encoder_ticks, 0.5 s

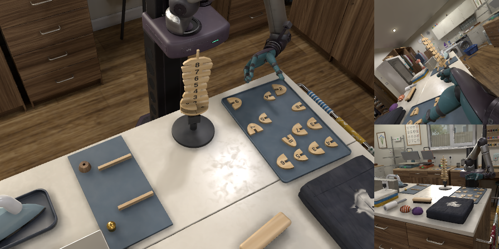R joints -43 50 10 112 106 -99 60, 447 112 1014, 90 -38 -20, -35 -92 18, 96, tips 15 -12 123, 21 106 124, 4 106 125, -13 107 122, -28 104 102. Torso joints 712. Base. Camera 1210 -653 1950, -57 33 -75, 49 87 1
1559,2620,2156,3327,3255,917,2731,96,15,-12,123,21,106,124,4,106,125,-13,107,122,-28,104,102,712,0,0,2048

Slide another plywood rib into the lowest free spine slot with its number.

1596,2583,2219,3313,3240,939,2270,96,15,-12,124,21,106,124,4,106,126,-13,107,122,-28,105,102,712,0,0,2048
